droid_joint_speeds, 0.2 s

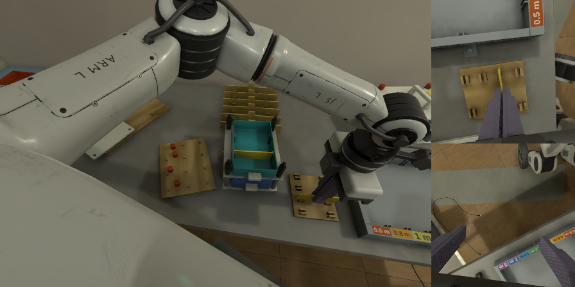R joints 139 88 -116 117 -78 109 -132, 330 -425 218, 0 0 -100, 30 95 0, 128. L joints 95 -6 -109 76 -80 73 11, 430 -87 38, 0 0 -100, -93 -38 0, 2. Torso joints 334. Base. Head 29 52. Camera 136 36 496, 54 30 -78, 48 -88 0

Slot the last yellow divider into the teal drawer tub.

[0.01, -0.01, 0.01, -0.01, 0.01, 0.01, 0.00, 0.00, 0.34, 0.08, 0.11, 0.12, 0.28, 0.16, -0.03, 0.98, -0.007, 0.000, 0.000, 0.00, 0.00, 0.00]
